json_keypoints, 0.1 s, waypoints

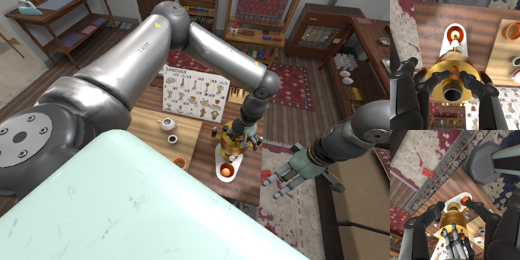R 424 -140 341, -1 0 -100, -94 35 1, 40, tips 0 -30 145, 23 103 129, 0 28 147, -23 102 129. L 484 69 270, 0 0 -100, -33 94 0, 15, tips 0 16 145, 23 -78 145, 0 -17 146, -23 -83 144. Base. Head 35 58. Camera 109 36 875, 43 31 -85, 57 -82 0
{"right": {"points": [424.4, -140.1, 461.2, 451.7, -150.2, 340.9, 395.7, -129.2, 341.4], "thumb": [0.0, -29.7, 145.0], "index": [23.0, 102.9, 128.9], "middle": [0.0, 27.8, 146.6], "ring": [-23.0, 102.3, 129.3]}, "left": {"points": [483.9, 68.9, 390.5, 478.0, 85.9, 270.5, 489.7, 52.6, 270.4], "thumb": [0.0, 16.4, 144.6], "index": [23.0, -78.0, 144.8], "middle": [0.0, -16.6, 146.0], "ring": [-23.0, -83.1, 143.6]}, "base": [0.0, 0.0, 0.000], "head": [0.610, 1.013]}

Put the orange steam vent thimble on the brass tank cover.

{"right": {"points": [424.4, -140.3, 461.2, 452.1, -150.5, 341.0, 395.2, -129.1, 341.4], "thumb": [0.0, -29.5, 144.7], "index": [23.0, 102.4, 129.4], "middle": [0.0, 27.4, 146.5], "ring": [-23.0, 102.1, 129.4]}, "left": {"points": [483.5, 69.3, 382.9, 480.1, 79.4, 262.9, 487.0, 59.7, 262.9], "thumb": [0.0, 7.7, 141.7], "index": [23.0, -78.6, 145.1], "middle": [0.0, -3.2, 140.8], "ring": [-23.0, -87.9, 139.8]}, "base": [0.1, -0.4, 0.000], "head": [0.607, 1.013]}
